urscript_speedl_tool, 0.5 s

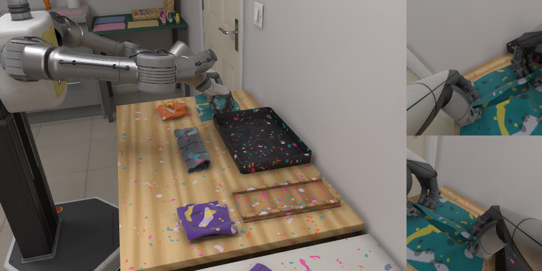R 42 610 1273, 1 99 16, 97 -5 22, 15, tips 16 37 134, 24 69 135, 6 68 135, -11 67 131. L 15 609 1418, 10 98 -18, -97 6 -23, 20, tips 16 -34 133, 24 -70 135, 7 -71 135, -11 -70 131. Base. Camera 1427, -2 49 87, 100 4 0

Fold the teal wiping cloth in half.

speedl(in_tool([0.001, 0.001, -0.001, 0.00, 0.00, 0.00]), a=5) # right
rq_move(248) # right
set_thumb([0.003, 0.028, -0.007]) # right
set_index([0.000, -0.011, -0.003]) # right
set_middle([0.000, -0.005, -0.003]) # right
set_ring([0.000, -0.010, 0.000]) # right
speedl(in_tool([-0.001, -0.002, 0.000, -0.01, -0.01, 0.01]), a=5) # left
rq_move(240) # left
set_thumb([0.003, -0.025, -0.004]) # left
set_index([0.000, 0.012, -0.004]) # left
set_middle([0.000, 0.007, -0.003]) # left
set_ring([0.000, 0.009, 0.000]) # left
set_base([0.000, 0.000, 0.000])
